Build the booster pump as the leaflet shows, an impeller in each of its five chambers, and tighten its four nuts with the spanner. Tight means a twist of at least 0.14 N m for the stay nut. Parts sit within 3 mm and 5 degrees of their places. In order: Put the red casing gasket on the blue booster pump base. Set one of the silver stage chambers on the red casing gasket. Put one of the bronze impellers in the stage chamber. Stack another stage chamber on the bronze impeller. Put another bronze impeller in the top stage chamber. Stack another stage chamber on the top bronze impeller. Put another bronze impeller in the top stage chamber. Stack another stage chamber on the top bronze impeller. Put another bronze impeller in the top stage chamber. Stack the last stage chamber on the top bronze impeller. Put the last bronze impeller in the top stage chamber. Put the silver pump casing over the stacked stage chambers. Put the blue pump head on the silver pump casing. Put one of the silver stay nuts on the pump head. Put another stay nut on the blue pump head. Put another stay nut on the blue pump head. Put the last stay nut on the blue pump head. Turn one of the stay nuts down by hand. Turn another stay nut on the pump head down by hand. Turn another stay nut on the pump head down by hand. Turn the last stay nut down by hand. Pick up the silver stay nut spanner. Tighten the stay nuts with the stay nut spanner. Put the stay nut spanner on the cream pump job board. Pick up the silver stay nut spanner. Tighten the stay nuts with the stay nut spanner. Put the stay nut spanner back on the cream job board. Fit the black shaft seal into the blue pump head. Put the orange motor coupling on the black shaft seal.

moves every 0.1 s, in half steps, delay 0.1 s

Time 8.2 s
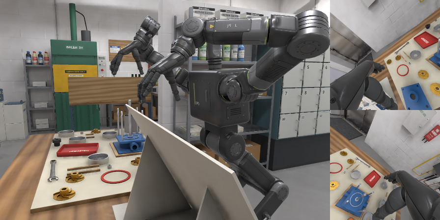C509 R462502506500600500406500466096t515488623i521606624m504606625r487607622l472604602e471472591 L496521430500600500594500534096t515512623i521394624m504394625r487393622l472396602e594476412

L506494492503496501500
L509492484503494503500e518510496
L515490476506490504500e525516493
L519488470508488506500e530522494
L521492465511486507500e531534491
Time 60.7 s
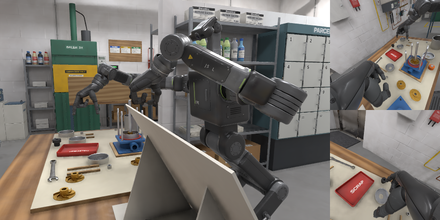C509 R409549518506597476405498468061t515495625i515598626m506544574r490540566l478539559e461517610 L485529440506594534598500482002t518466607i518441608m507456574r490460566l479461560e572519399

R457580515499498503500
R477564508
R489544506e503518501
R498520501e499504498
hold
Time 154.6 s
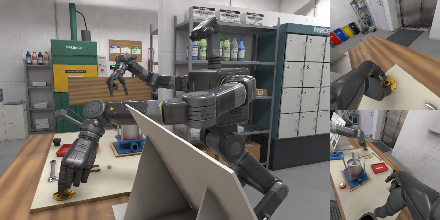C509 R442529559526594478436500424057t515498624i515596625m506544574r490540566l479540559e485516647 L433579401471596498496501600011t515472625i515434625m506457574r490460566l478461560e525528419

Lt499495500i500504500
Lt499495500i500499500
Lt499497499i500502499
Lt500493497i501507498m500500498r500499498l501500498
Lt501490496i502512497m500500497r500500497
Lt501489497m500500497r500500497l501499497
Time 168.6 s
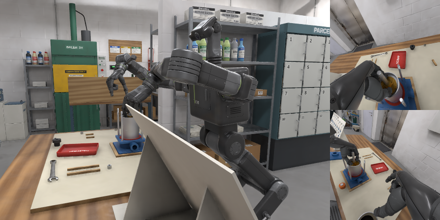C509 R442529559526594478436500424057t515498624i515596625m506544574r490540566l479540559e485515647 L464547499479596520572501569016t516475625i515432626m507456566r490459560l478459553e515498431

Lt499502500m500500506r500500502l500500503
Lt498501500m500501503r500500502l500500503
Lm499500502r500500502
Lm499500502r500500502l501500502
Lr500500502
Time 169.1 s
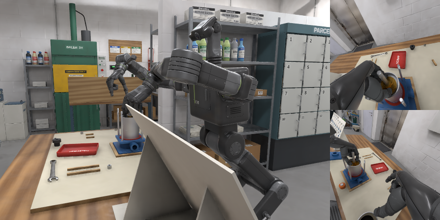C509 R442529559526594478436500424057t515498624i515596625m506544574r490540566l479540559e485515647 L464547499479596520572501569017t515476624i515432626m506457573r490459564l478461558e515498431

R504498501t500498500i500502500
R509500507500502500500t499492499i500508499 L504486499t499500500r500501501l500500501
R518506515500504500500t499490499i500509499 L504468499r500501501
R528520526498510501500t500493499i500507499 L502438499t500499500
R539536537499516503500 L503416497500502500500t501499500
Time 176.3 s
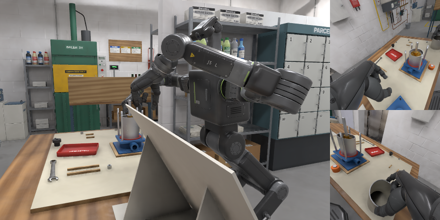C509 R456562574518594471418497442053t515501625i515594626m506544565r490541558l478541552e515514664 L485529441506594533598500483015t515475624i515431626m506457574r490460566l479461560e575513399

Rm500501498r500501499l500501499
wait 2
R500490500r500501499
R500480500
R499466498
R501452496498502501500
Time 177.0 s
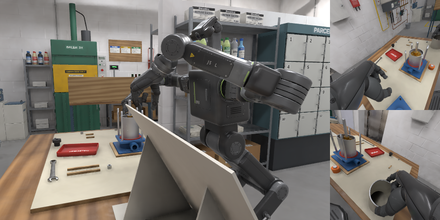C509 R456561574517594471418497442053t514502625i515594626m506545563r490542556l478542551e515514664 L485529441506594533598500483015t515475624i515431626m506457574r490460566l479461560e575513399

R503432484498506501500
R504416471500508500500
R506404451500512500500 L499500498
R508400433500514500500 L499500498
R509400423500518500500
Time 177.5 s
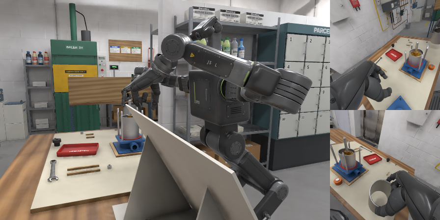C509 R456543567515594469415497448053t514502625i515594626m506545563r490542556l478542551e510515662 L485529441506594533598500483015t515475624i515431626m506457574r490460566l479461560e575513399

R510404416500518500500t503518500i500486502r499501499e385490435
R511410411500520500500e383476421
R511414407500520500500e386460407
R512418402500522500500e391450390
R513420400500522500500e407438380 Le500496500
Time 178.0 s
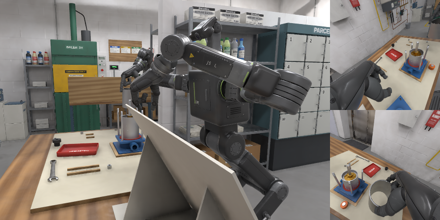C509 R458521546510594467408497462053t515502625i514595626m506545563r489543556l478542551e484512646 L485529440506594533598500483015t515475624i515431626m506457574r490460566l479461560e575513399

R514428397500520500500e424432374
R516434395500520500500e439430371
R514444391500520500500e455430367
R516454388500518500500e469436371
R516468395498514501500e484446383
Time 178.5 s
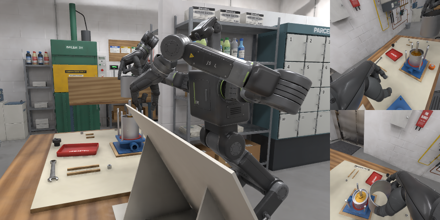C509 R461506520505594466402497479053t515502625i514595626m506545563r489543556l478542551e466496615 L485529440506594534598500483015t515475624i515431626m506457574r490460566l479461560e575513399

R515484404499512503500
R511496428499508503500
R507502455498506501500
R502502482
hold
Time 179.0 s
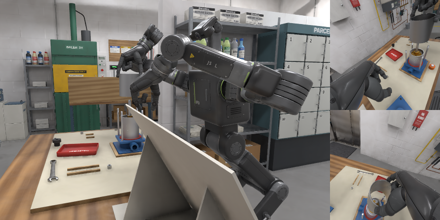C509 R464505500502594466401497487053t516502625i514595626m506545563r489543556l478542551e463487592 L485529440506594534598500483015t515475624i515431626m506457574r490460566l479461560e575513399

hold
hold
Rt500518500
hold
hold
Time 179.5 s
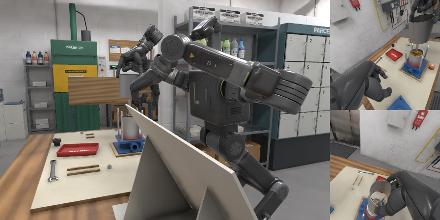C509 R464505500502594465401497487053t515502625i514595626m506545563r489543556l478542551e463487591 L485529440506594534598500483015t515475624i515431626m506457574r490460566l479461560e575513399

R505496507
R505496509
hold
hold
hold
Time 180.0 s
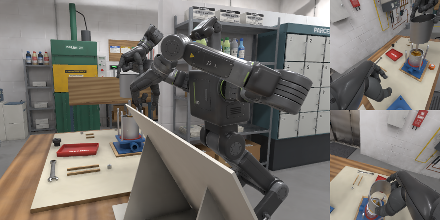C509 R464505501502594465401497487053t514502625i514595626m506545563r489543556l478542551e463487591 L485529440506594534598500483015t515475624i515431626m506457574r490460566l479461560e575513399

R502504499
R501514497497500499500
R502522499
R501526502
R501536504498500501500
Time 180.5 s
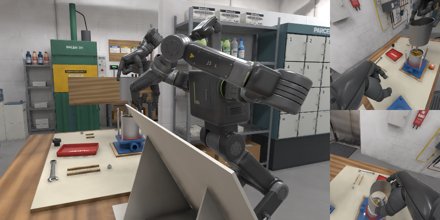C509 R464509500502593465401497487053t514502625i514595626m506545563r489543556l478542551e462489591 L485529440506594534598500483015t515475624i515431626m506457574r490460566l479461560e575513399

R501548504
R501560504
R501570504e491536510
R501578504e491538510
R501578504e492538507
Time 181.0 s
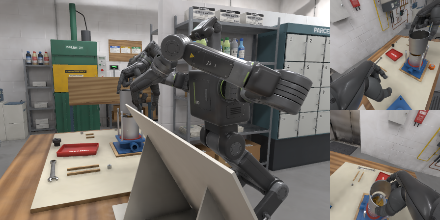C509 R464523500502593464401497487053t514502625i514595626m506545563r489543556l478542551e460496593 L485529440506594534598500483015t515475624i515431626m506457574r490460566l479461560e575513399

R501574504
R501574504t503518500
R501564504
R501550504
R503536503
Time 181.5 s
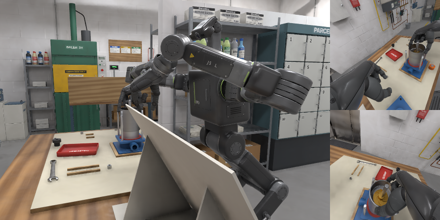C509 R464542500502593464401497487053t515502625i514595626m506545563r489543556l478542551e458507594 L485529440506594534598500483015t515475624i515431626m506457574r490460566l479461560e575513399

R503526503
R501518502
R501512502
R501506504
hold
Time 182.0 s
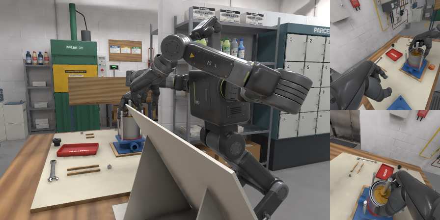C509 R464549500502593464401497487053t515502625i514595626m506545563r489543556l478542551e458512594 L485529440506594534598500483015t515475624i515431626m506457574r490460566l479461560e575513399

hold
hold
R503498501t501509500i501493501
Rt500499500i500499500
Ri500501500
Rt500498500i500501500
Rt500498500i500501500
Rt500498500i500501500
Rt500498500i500502499
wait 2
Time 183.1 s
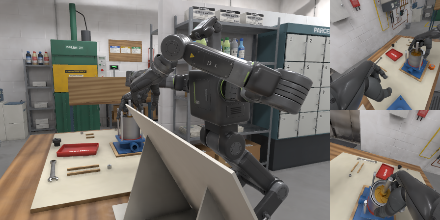C509 R464549500502593464401497487060t515498624i514600626m506545563r489543556l478542551e458512594 L485529440506594534598500483015t515475624i515431626m506457574r490460566l479461560e575513399

R501498504
Ri500502499
hold
Ri500503499
hold
Ri500503499
Ri500503499
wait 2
Lt500504501i500495501m500500504
Lt500515502i501483502m499495522
Lt500527501i504473501m499473543
Lt500530498i505471498m499448545
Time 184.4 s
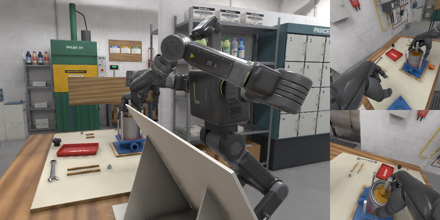C509 R464549500502593464401497487060t515497624i515600626m506545563r489543556l478542551e458512594 L485529440506594534598500483023t515479626i516425627m506457581r490460566l479461560e575513399

Lt500524496i503480496m501448528
Li505490497m501464509
Lm501481501
Lt500502500i503496499m501491500
hold
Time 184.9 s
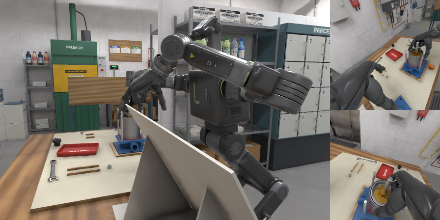C509 R464549500502593464401497487060t515497624i515600626m506545563r489543556l478542551e458512594 L485529440506594534598500483096t515512623i523399626m506398626r490460566l479461560e575513399

Ri499503498 Lt500494502i501499500m500500499
R501488502 L509502501t500486501i500507500m500507499
R501476502e501480502 L516510498498500501500t500485501i500512501m500511500
R499454504500496500500i500504498 L528528496492498501500t500488500i500511500m500512500
R500434511500492500500t501496500i501503499m500499504r500498504l501498502 L534548494488496502500t500497500i500504500m500511500
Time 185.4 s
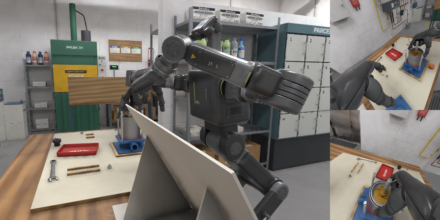C509 R464547500502593464401497487060t515497624i514599626m506545563r489543556l478542551e458510594 L486530440506594533598500483083t515500625i523403626m506400625r490460566l479461560e577513399

R489424534500484500500t500496500i501502499m500499506r500499504l500499503 L540570494482494504500t500498500i500504500m500505500
R478430563500476500500t500496500m500500506r500498507l501498505 L541586496480492503500i500499500m500499500
R468446588500470500500m500500506l500499503 L543596495475492502500t500493500i500502500m500501500r500500499l500500499
R465462597501466497500m500500505r500500504 L541596496475492502500t500499500i500502500m500502500r500499500l501500500
R461478601501462497500m500499504r500500502l500500502e550520624 L538588495477492502500t500497500i500502500
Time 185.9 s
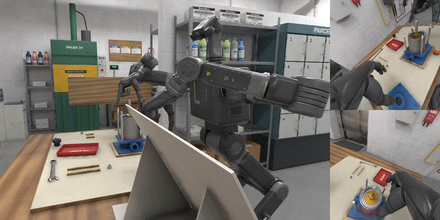C509 R460532510507593465404497472063t515492624i515596626m506544570r490541562l478540556e462506609 L495548437502598520599500488071t515494624i524409626m506408625r490460566l478461560e590516400

R463486598502462499500i500505499m500500503r500500502 L534576494482494502500t500502500i500502500m500502500r500500501
R463494598502462499500r500500502 L526556495488496502500t500502500
R463496600502462499500r500500502l501500502 L518540498492498501500
R460500603502462499500 L510520499
R460500601500462500500
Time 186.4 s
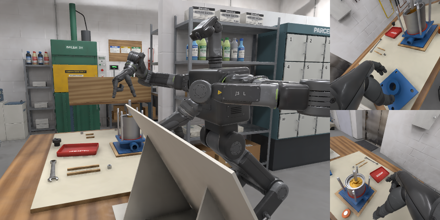C509 R452529534519594471418499443065t515492624i515600626m506544574r490541565l478540558e475512636 L502565435500600506600500492068t515494624i523412626m506412625r490460566l479461560e599517402

R464500596500468500500l500499501
R470500583502474499500
R476500564503482501500
R483500542503488501500 L500498500
R491500522
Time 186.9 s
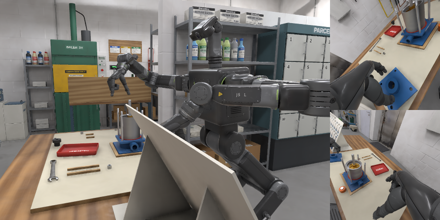C509 R444529556526594477434500425065t515492624i515600626m506544574r490541566l478539560e484515646 L503567435500600505600500492068t515494624i523412626m506412625r490460566l479461560e600517402

R497500510500498500500
hold
hold
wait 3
R499500496
hold
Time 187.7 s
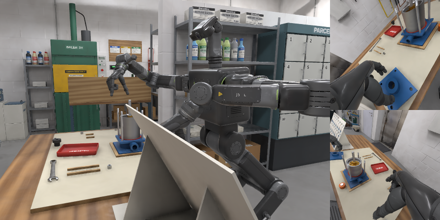C509 R442529559526594478436500423065t515492624i515600626m506544574r490541566l478539560e485516647 L503566435500600505600500492068t515494624i523412626m506412625r490460566l479461560e600517402

hold
hold
L500512500
L500528500
L500542500
L500546500
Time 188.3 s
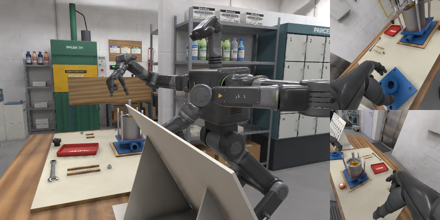C509 R442529558526594478436500423065t515492624i515600626m506544574r490541566l478539560e485516647 L503569435500600505600500492068t515494624i523412626m506412625r490460566l479461560e600517402

L500540500
L500528500
L500516500
hold
hold
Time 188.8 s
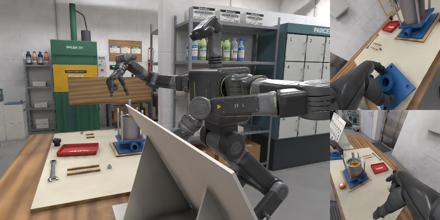C509 R442529558526594478436500423065t515492624i515600626m506544574r490541566l478539560e485516647 L503577435500600505600500492068t515495624i523412626m506412625r490460566l479461560e599518402

hold
Lt500496500i500504500m500505500
hold
Lt500496500i500504500m500505500
Lt500496500i500504500m500505500
Lt500496500i500504500m500505500
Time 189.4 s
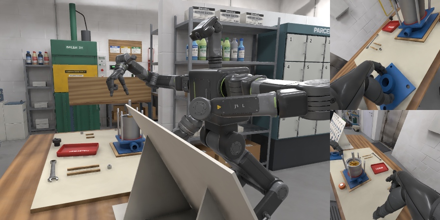C509 R442529558526594478436500423065t515492624i515600626m506544574r490541566l478539560e485516647 L503578435500600505600500492060t515491624i523416626m506416625r490460566l479461560e599518402

Lt500496500i500505500m500505500
Lt500496500i500505500m500505500
Lt500496500i500505500m500505500
Lt500496500i500505500m500505500
Lt500496500i500505500m500505500
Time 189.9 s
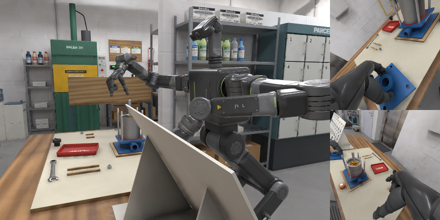C509 R442529558526594478436500423065t515492624i515600626m506544574r490541566l478539560e485516647 L503578435500600505600500492045t515484625i523424626m506424625r490460566l479461560e599518402

Lt500496500i500506500m501500500
Lt500499500i500501500m500501500
Lt501487498i500506499m500506499r500500498l500500499
Lt502476494i499511497m499512496r500500497l500500497
Lt503468491i498516496m499515495
Lr500500497l500500497
Lt503469491i498518496m500516495r500500497l501500498
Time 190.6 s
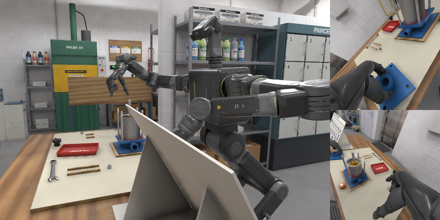C509 R442529558526594478436500423065t515492624i515600626m506544574r490541566l478539560e485516647 L503578435500600505600500492040t515481624i524426625m506427625r490460564l479461557e599518402

Lr500500497l501500498
Lr500500497l500499498
L501498502
Lr500500497l500500498
Lr500499497l500499498
hold
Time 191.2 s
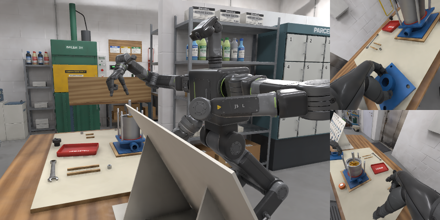C509 R442529558526594478436500423065t515492624i515600626m506544574r490541566l478539560e485516647 L503578435500600505600500493039t515481624i524427626m506427625r491460559l479460553e599518402

L501496502
L501492502r499499499l500499499
L501486502
L501478502
L500470500m500515495r500498499l500500499
L500464500
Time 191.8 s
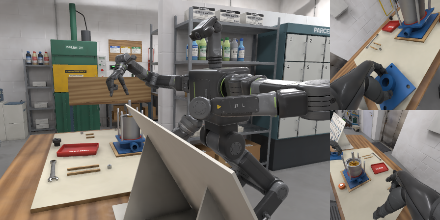C509 R442529558526594478436500423065t515492624i515600626m506544574r490541566l478539560e485516647 L503577435501600505600499492039t515481624i524427626m506427625r490459556l478458552e599518402

L499462503500498500500
L498450507
L493446511500498500500
L493444515
L488442521500496500500
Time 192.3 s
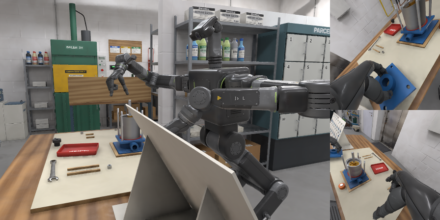C509 R442529558526594478436500423065t515492624i515600626m506544574r490541566l478539560e485516647 L502569436501600505600500493039t515481624i524427626m506427625r490457556l478458551e599517402

L485436529
L479430537500496500500
L476426545500496500500e438488488
L471424549498494501500
L469424551498492501500
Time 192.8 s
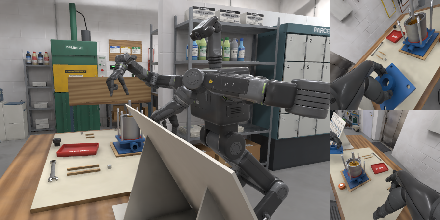C509 R442529558526594478436500423065t515492624i515600626m506544574r490541566l478539560e485516647 L498555443501600506600500496039t515481624i524427626m506427625r490457556l478458551e590517400

L469428556500492500500
L467430556501494502500
L466432559501494502500
L466432559500492500500
L465436563500492500500
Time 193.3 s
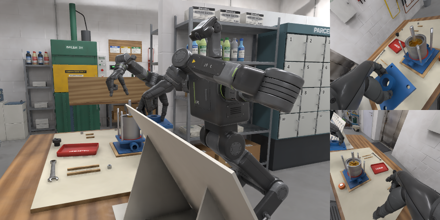C509 R442529558526594478436500423065t515492624i515600626m506544574r490541566l478539560e485516647 L490540456500600505600500502039t515481624i524427626m506427625r490457556l478458551e568512400

L465438563500494500500
L464440566500494500500e410454534
Re500500500 L464444566500492500500t504468490e417454540
L462448567e419450548
L460452567501494502500
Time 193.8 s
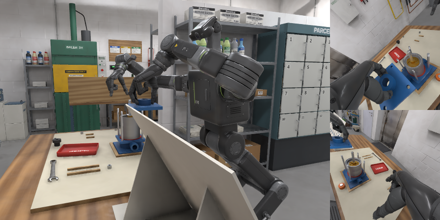C509 R442529558526594478436500423065t515492624i515600626m506544574r490541566l478539560e485516647 L480527471500600505600499508039t515481624i524427626m506427625r490457556l478458551e546502407

L459454570501494502500
L460462572500492500500
L460470574
L460482572501496502500
L465490561501496502500
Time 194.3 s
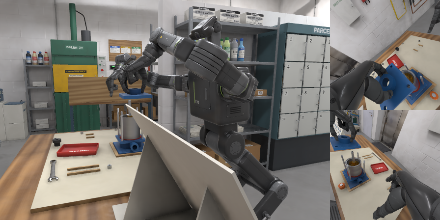C509 R442530558526594478436500423065t515492624i515600626m506544574r490541566l478539560e485515647 L470519489500600505599499514039t515481624i524427626m506427625r490457556l478458551e527493421

L474496545
L488498526
L497496510
hold
hold
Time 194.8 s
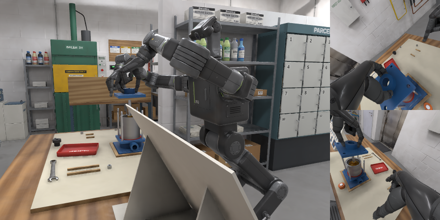C509 R442530559526594478436500423065t515492624i515600626m506544574r490541566l478539560e485515647 L463520499500600505599500515039t516481624i524427626m506427625r490457556l478458551e519491429

hold
hold
hold
L506490498
L508488497
Lt502469491i497519495
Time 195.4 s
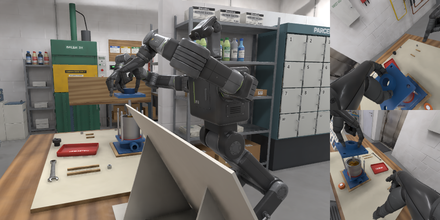C509 R442530559526594478436500423065t515492624i515600626m506544574r490541566l478539560e485515647 L463520499500600505599500515039t516481624i524427626m506427625r490457556l478458551e519491429

hold
hold
L504500499499500503500e503498497
L504510499e500502500
Re500496500 L504516499e501508496
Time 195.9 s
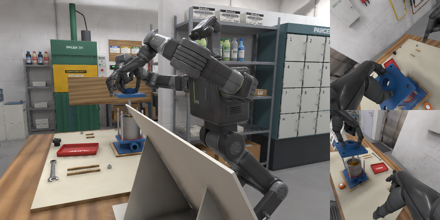C509 R442530559526594478436500423065t515492624i515600626m506544574r490541566l478539560e485515647 L464520499499600505599500515039t515481624i524427626m506427625r490457556l478458551e519491429

L504516499e499510496
L504518499e497510499
L504522499e497510499
L504522499e498516494
L504514499e499510496
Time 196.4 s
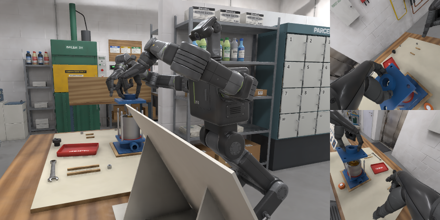C509 R442530559526594478436500423065t515492624i515600626m506544574r490541566l478539560e485515647 L464527499499600504599501515039t515481624i524427626m506427625r490457556l478458551e519494428

L504508499e499506498
L504504499e500500500
hold
hold
hold
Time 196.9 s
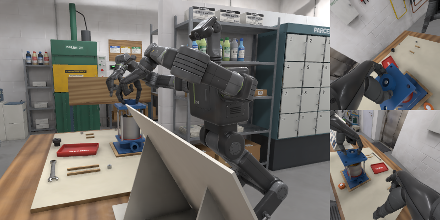C509 R442530559526594478436500423065t515492624i515600626m506544574r490541566l478539560e485515647 L464532499499600504599501515039t515481624i524427626m506427625r490457556l478458551e519496427

hold
hold
L504498499
L502508499499500503500
L502514499
L504512499
